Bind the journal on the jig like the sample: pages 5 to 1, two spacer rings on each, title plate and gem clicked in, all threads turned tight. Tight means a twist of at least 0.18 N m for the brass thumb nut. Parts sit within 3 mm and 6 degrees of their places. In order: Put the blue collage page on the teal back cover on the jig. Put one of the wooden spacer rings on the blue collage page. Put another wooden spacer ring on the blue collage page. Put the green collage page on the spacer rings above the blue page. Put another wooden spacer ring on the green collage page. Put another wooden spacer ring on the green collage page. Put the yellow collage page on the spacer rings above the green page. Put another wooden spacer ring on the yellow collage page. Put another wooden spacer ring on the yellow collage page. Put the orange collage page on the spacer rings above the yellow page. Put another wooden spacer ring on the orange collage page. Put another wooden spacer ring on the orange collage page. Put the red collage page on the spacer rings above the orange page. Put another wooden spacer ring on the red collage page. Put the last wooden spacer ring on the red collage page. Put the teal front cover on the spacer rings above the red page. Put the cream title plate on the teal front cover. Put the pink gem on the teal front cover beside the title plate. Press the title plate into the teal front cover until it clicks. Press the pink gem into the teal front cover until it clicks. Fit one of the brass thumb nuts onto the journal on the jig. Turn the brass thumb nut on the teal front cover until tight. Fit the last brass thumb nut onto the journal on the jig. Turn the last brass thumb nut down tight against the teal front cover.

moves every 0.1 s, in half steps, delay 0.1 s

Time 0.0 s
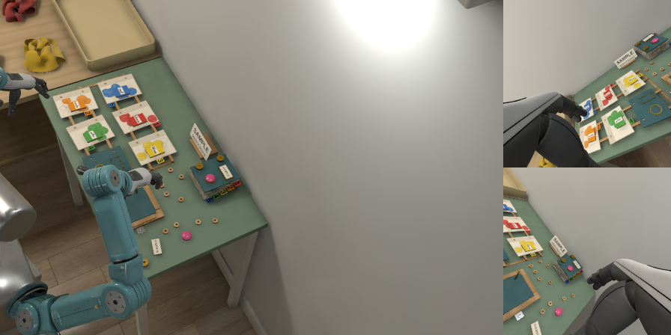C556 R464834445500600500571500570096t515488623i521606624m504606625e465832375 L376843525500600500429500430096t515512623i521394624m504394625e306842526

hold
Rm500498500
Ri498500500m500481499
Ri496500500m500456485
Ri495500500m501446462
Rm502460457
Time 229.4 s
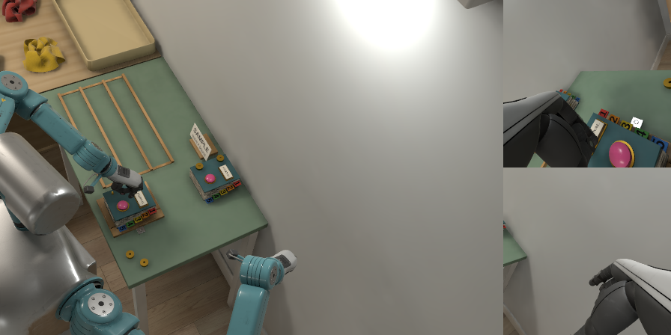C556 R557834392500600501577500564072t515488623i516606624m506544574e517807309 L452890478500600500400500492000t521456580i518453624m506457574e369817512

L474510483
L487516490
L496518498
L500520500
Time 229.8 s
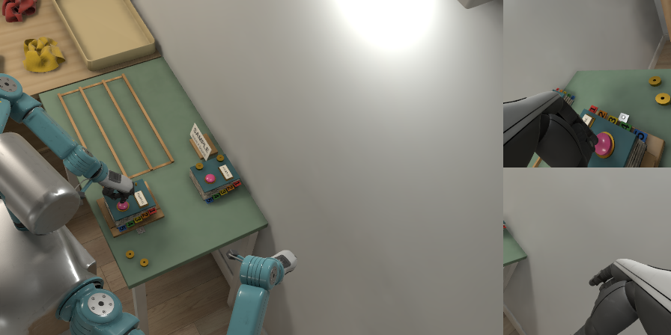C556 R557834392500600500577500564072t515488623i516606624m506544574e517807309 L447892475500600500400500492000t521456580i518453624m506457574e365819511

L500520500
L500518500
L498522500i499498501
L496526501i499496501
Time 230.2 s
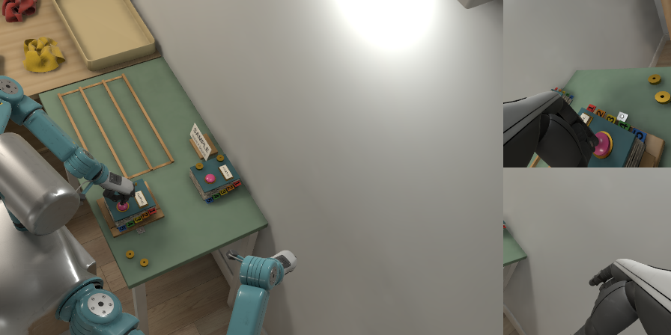C556 R557834392500600501577500564072t515488623i516606624m506544574e517807309 L447894475501600500400501492000t521456580i518456623m506457574e365821511

L494528501i499496501
L494528501i499493502
Li498491503
L492518501i498490503
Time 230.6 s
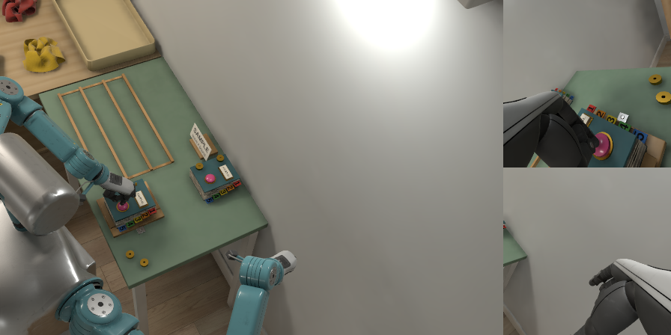C556 R557834392500600501577500564072t515488623i516606624m506544574e517807309 L448895475502600500400502492000t521457581i518458622m506457574e365821511

L492506501
L494496501i498490503e502490502
L496486499i498493502
L500478500i498493502
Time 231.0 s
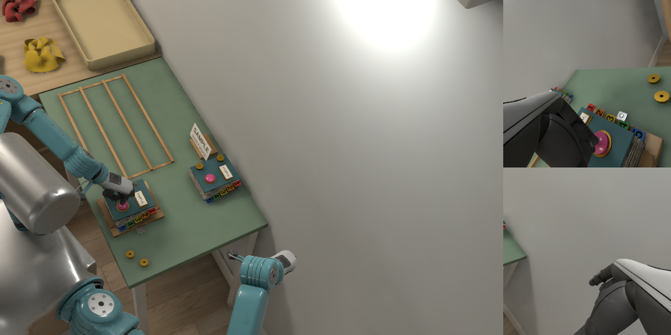C556 R557835392500600500577500564072t515488623i516606624m506544574e517807309 L447894475500600500400500492000t521456580i517452625m506457574e365820511

L500476500i500499500
L500484500i500501500
hold
hold
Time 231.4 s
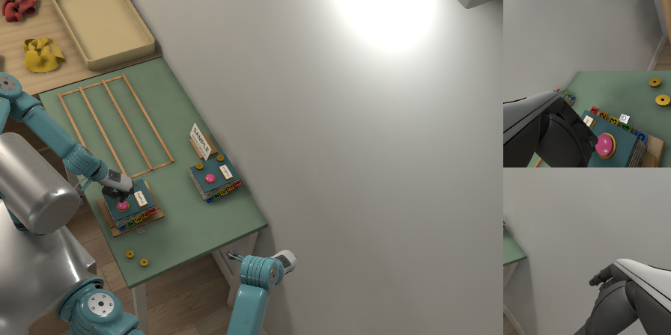C556 R557834392500600500577500564072t515488623i516606624m506544574e517807309 L447890475500600500400500492000t521456580i517452625m506457574e365818511

hold
Lt500499502i500497501m500500501
Lt499501518i499483504m499499512
Lt496519538i502463504m499486534
Lt495542540i504455500m499456546
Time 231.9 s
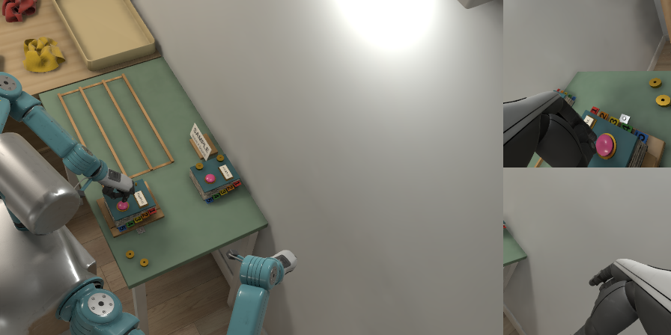C556 R557834392500600500577500564072t515488623i516606624m506544574e517807309 L447890475500600500400500492000t521456592i516441628m505457583e365818511

Lt495552523i506463496m501443535
Lt498536506i505477495m501459514
Lt499519498m501475502
hold
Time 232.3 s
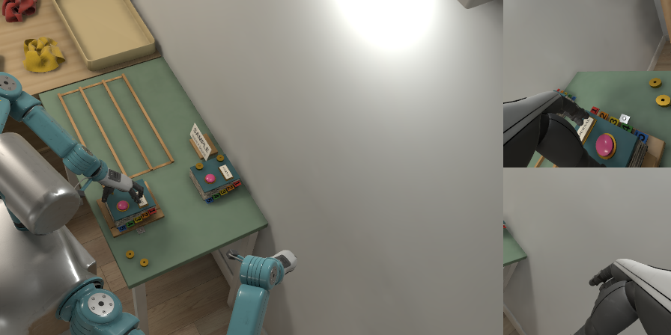C556 R557834392500600500577500564072t515488623i516606624m506544574e517807309 L447890475500600500400500492092t515507624i522399626m506402625e365818511

hold
hold
L502500496t500498500i501500500m500501499
L515504474t500489501i501506500m500506499
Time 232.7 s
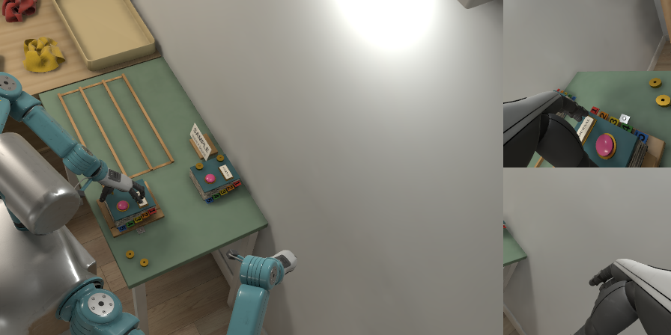C556 R557834392500600500577500564072t515488623i516606624m506544574e517807309 L447890475500600500400500492096t515512623i523396625m506393626e365818511

L529510447t500484501i500511500m500512499
L540516422t500485501i500511500m500512500e582538490
L548520411t500487500i500511499m500513500e597544480
L550526408t500486500i500512500m500513501e601550468
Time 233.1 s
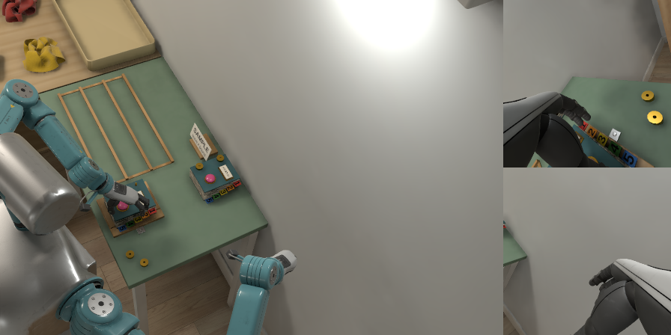C556 R557835392500600500577500564072t515488623i516606624m506544574e517807309 L453893463500600500400500492073t515495624i524409625m506406625e375823510

L548528407t500487500i500512500m501512500e596552460
L546536411t500490500i500513500m501512500e589554451
L545542417t500498500i500505500m500511500e578554445
L534548436t500498500i500505500m500505500e555548451
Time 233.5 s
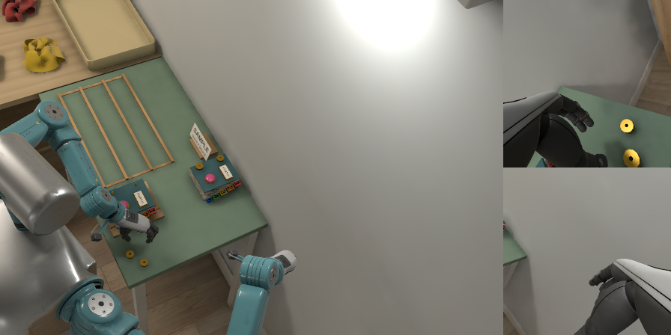C556 R557835392500600500577500564072t515488623i516606624m506544574e517807309 L463899444500600500400500492043t515481624i524424625m507422625e395834502

L522546456t500501500i500501500m499500500e531538462
L509532479t500496499i500503499m500501499
L503512494t500499500i500502500m500502500
Lt500498500i500501500m500501500
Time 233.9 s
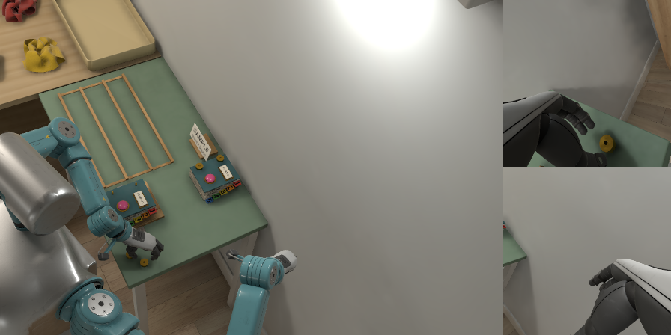C556 R557834392500600500577500564072t515488623i516606624m506544574e517807309 L467907436500600500400500492038t515479624i524427625m506426625e404842494

Lt500495500i500502500m500502500
Lt500499500i501500500m500501500
Lt500501500
Li500499500
L501506496
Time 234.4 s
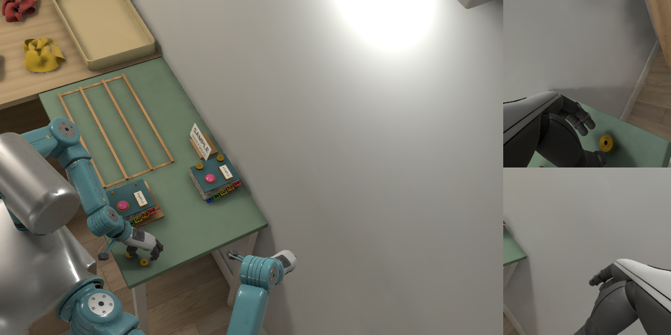C556 R557834392500600500577500564072t515488623i516606624m506544574e517807309 L467907436500600500400500492035t515478624i524428625m506428625e403842494

L501516490
L502524488
L501526492
L501524496
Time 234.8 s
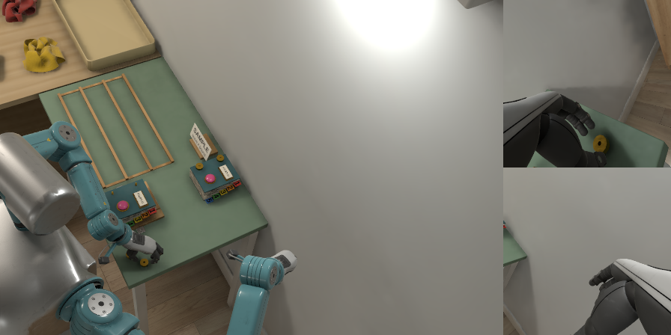C556 R557834392500600500577500564072t515488623i516606624m506544574e517807309 L468911434500600500400500492036t515479624i524428625m506428625e404844492

L500522500
L500516500
L500508500
hold
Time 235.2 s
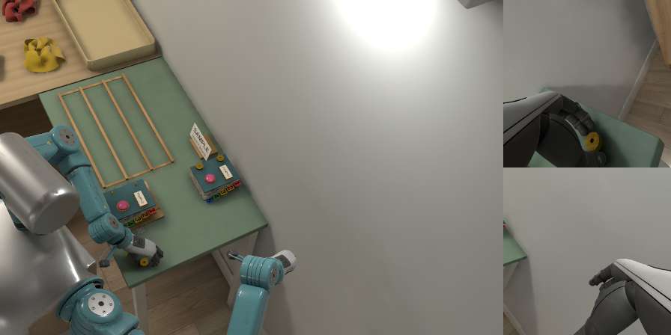C556 R557834392500600500577500564072t515488623i516606624m506544574e517807309 L468914434500600500400500492036t515479624i524428625m506428625e403846491

Lt500497500i500502500m500502500
Lt500495500i500504500m500504500
Lm500504500
Lt500495500i500504500m500504500
Lt500495500i500504500m500504500
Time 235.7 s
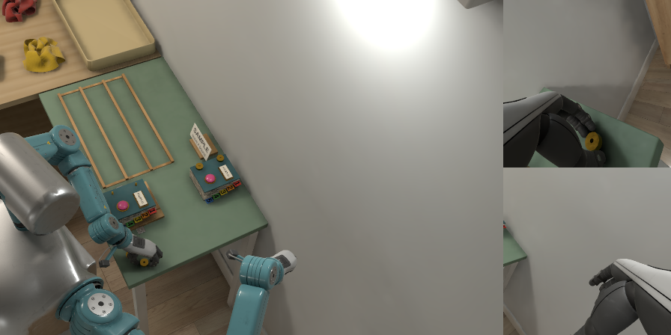C556 R557834392500600500577500564072t515488623i516606624m506544574e517807309 L468914434500600500400500492030t515477624i524431625m506431625e403846491

Lt500495500i500504500m500504500
Lt500494500i500504500m500504500
Lt500494499i500504500m500504500
Lt500494499i500504500m500505500
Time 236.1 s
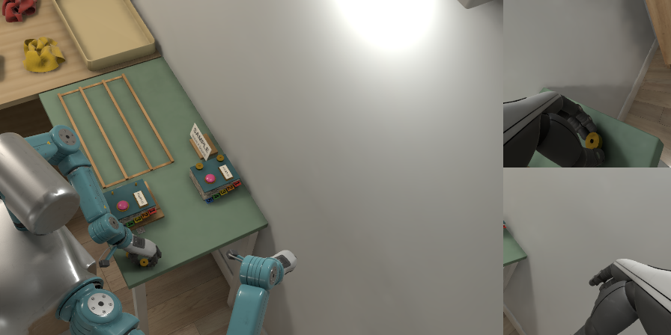C556 R557834392500600500577500564072t515488623i516606624m506544574e517807309 L468914434500600500400500492022t515473625i524436625m506436625e403846491

Lt500499499i500504500m501500500
Lt501495499i500501500m500501499
Lt501490498i499502499m500503498
Lt501485496i499504498m499506497
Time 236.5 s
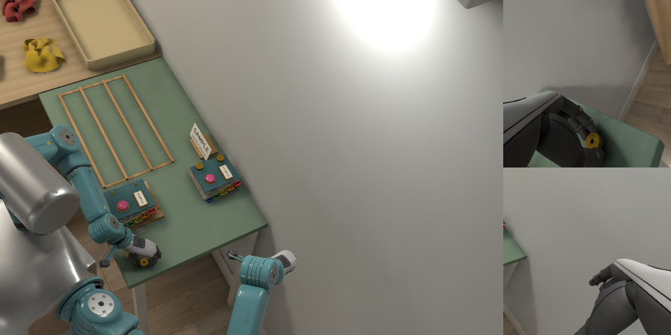C556 R557834392500600500577500564072t515488623i516606624m506544574e517807309 L468914434500600500400500492020t515473624i524438625m507437625e403846491

hold
Li499506498m500506498
hold
hold
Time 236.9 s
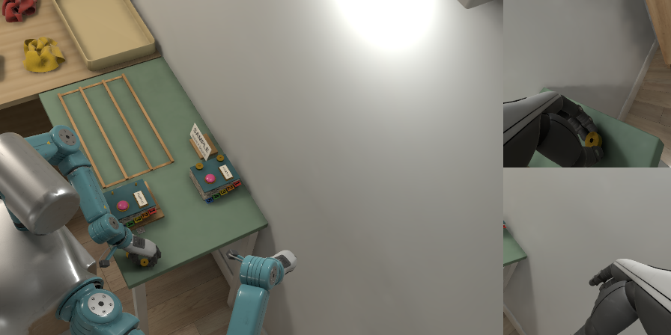C556 R557834392500600500577500564072t515488623i516606624m506544574e517807309 L468914434500600500400500492018t515470624i524438625m506438625e403846491

hold
Le481524494
Le465542488
Le460546483
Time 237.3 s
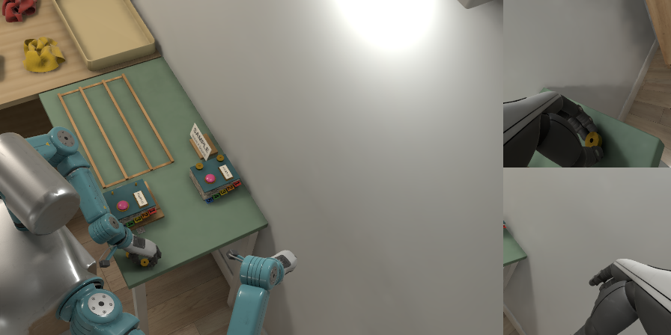C556 R557835392500600500577500564072t515488623i516606624m506544574e517807309 L468914434500600500400500492018t515470624i524438625m507438625e402848490

Le466538482
hold
hold
L500492502
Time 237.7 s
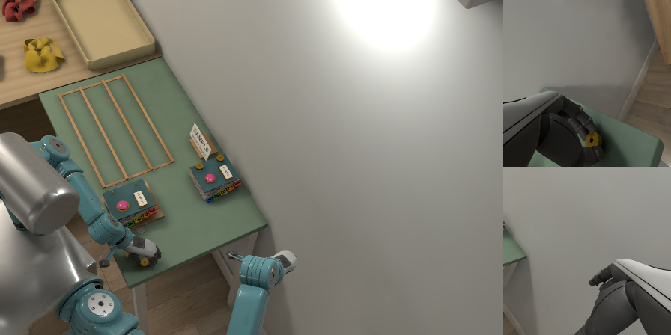C556 R557834392500600500577500564072t515488623i516606624m506544574e517807309 L468914434500600500400500492018t515470624i524438625m507438625e396855487

L499480504500498500500
L498462516500490500500
L494448531500482500500
L489442555500468500500
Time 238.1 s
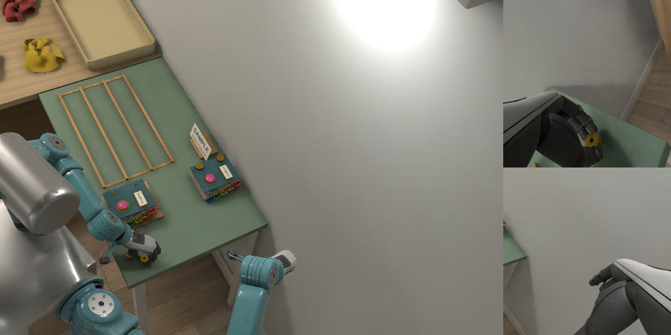C556 R557834392500600500577500564072t515488623i516606624m506544574e517807309 L467909436500600500401500487017t515470624i524438625m507438625e395854488

L484442575500456500500
L483446587500450500500e474482527
L482452591500448500500e477480525
L482456592500446500500e477482521
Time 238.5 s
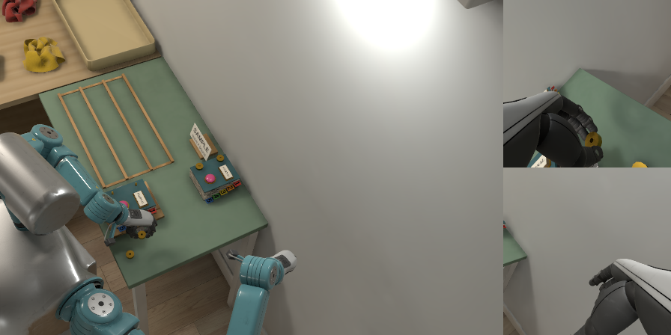C556 R557835392500600500577500564072t515488623i516606624m506544574e517807309 L464897452500600500410500457017t515470624i524438625m507438625e391851494

L480458594502446500500e480484518
L480462596502444500500e482484516
L482464596500444500500e486484514
L482470596500444500500e486484512
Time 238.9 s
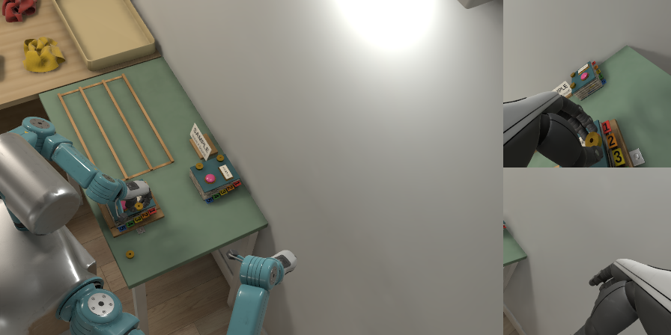C556 R557834392500600501577500564072t515488623i516606624m506544574e517807309 L460889472501600500434500425017t515470624i524438625m507438625e386847498

L480474596502444502500
L483484589502448502500
L485496573500458500500
L490510545500474500500
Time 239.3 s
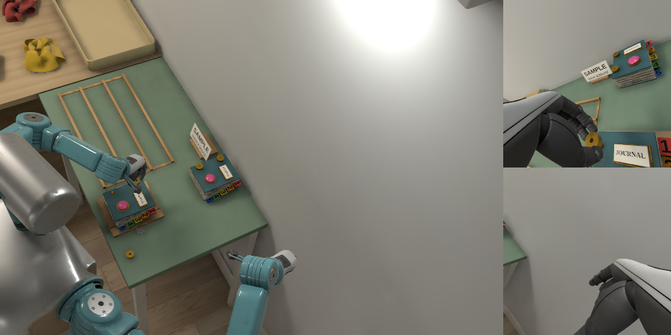C556 R557834392500600500577500564072t515488623i516606624m506544574e517807309 L456884491500600500467500406017t515470624i524438625m507438625e383844500

L495518520502488500500
L499514504
hold
hold
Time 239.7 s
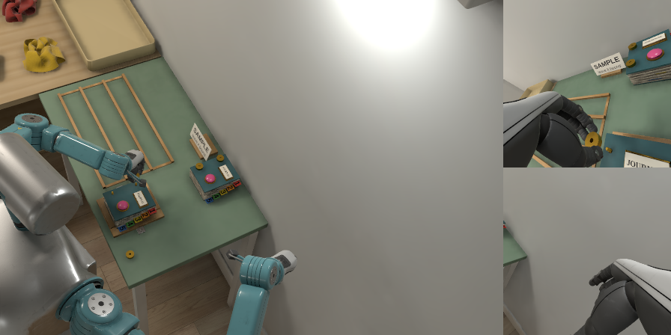C556 R557834392500600500577500564072t515488623i516606624m506544574e517807309 L455887495500600500475500403017t515470624i524438625m507438625e382845500

hold
L500512498
L500524498
L500530500
L500530500
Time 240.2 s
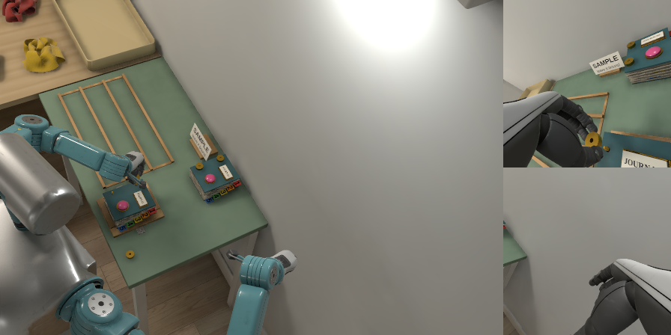C556 R557834392500600500577500564072t515488623i516606624m506544574e517807309 L455889495500600500475500403017t515470624i524438625m507438625e382846499

L500522500
L500514500
L500510500
L500510500
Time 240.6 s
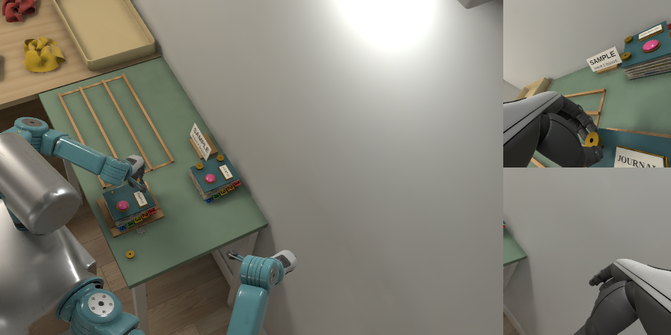C556 R557834392500600500577500564072t515488623i516606624m506544574e517807309 L455894495500600500475500403017t515470624i524438625m507438625e381848498

L500506500
hold
hold
L500504500e501496504
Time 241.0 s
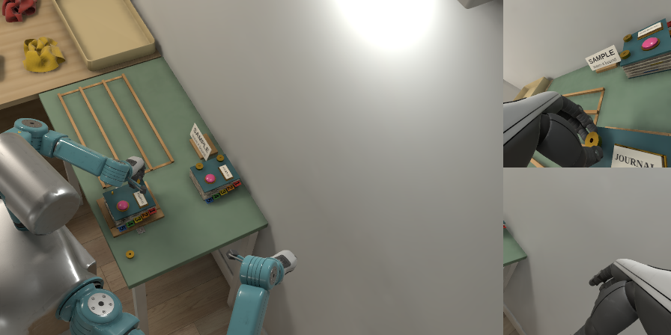C556 R557834392500600500577500564072t515488623i516606624m506544574e517807309 L455895495500600500475500403017t515470624i524438625m507438625e381849498

L500506500
L500506500
L500502500500506500500
L500502500500532500500
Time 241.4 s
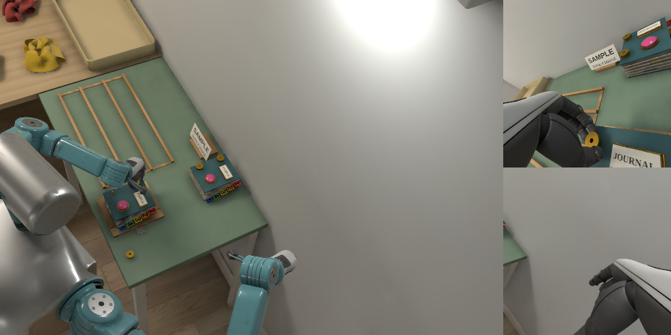C556 R557834392500600500577500564072t515488623i516606624m506544574e517807309 L455896495500600500475500403017t515470624i524438625m506438625e381848498

L500502500498566500500
L500502500498594500500
L500502500500608500500e425442533
L500502500500612500500
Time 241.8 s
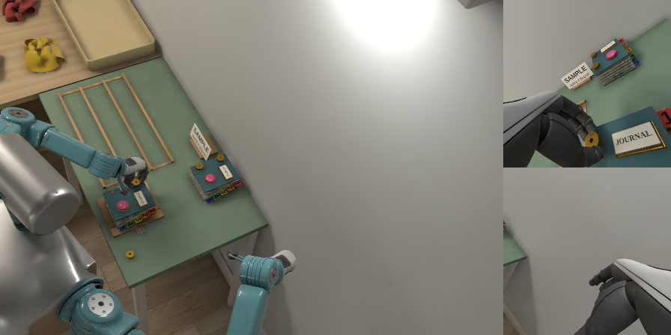C556 R557834392500600501577500564072t515488623i516606624m506544574e517807309 L455896495500600500430500428017t515470624i524438625m506438625e371843502

L498502500498608500500
L498502500498596500500e483440522
L498502500498584500500t501489497i499507498
L500502500500576500500
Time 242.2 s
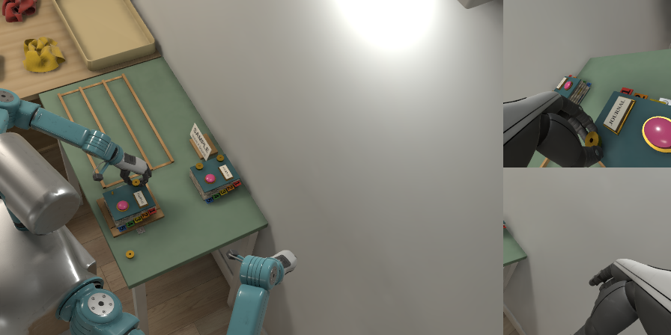C556 R557834392500600500577500564072t515488623i516606624m506544574e517807309 L455896495500600500400500494017t515470624i524438625m506438625e362831508

L500502502500572500500
L500502502500570500500
L500502502500570500500
L500502500500578502500
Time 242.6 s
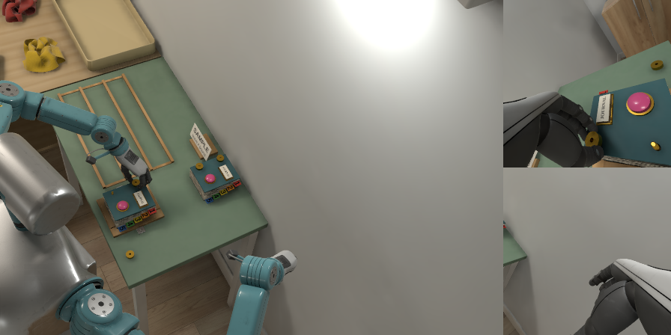C556 R557834392500600500577500564072t515488623i516606624m506544574e517807309 L455896495500600500410500543017t516470624i525438625m506438625e366825510

L500502500500590502500e563512494
L500502500500600500500
L500502500500608500500
L498502500500614502500e612504474
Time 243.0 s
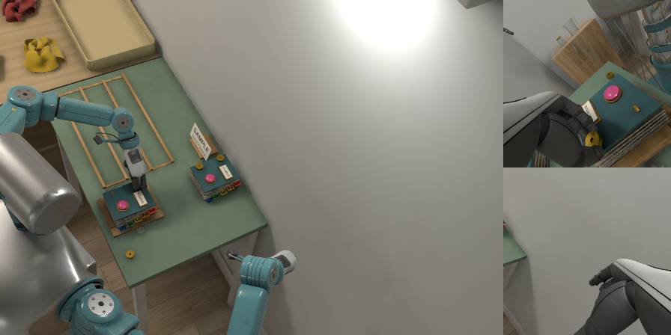C556 R557834392500600500577500564072t515488623i516606624m506544574e517807309 L455896495501600500455500589017t516470624i525438625m506438625e378827509

L500502500502618502500
L500502500502618500500
L500502500502606500500
L500502500502586502500e569490464
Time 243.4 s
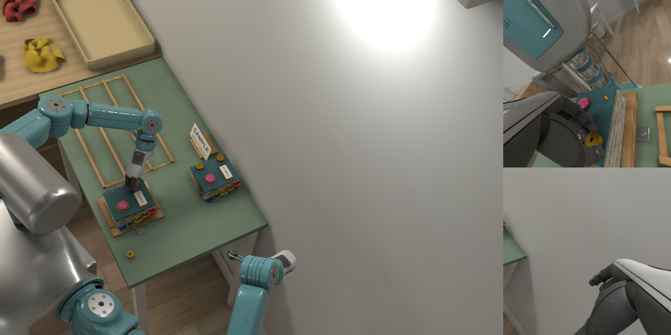C556 R557834392500600500577500564072t515488623i516606624m506544574e517807309 L455896495501600499535500594017t516470624i525438625m506438625e401828502

L500502500502552502500
Lt499489497i498507498
hold
hold
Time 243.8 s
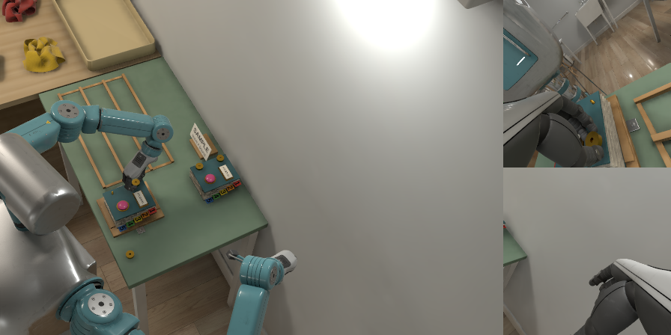C556 R557834392500600500577500564072t515488623i516606624m506544574e517807309 L455896495500600500562500578017t516470624i524438625m506438625e410826497

hold
Lt499494499i499504499m500503499
Lt501500500i500501500m500501500
Lt500501500i500499500m500499500
Lt500501500i500498500m500498500
L500502502t500501500i500498500m500498500
hold
L500498500m500499500
L500496500
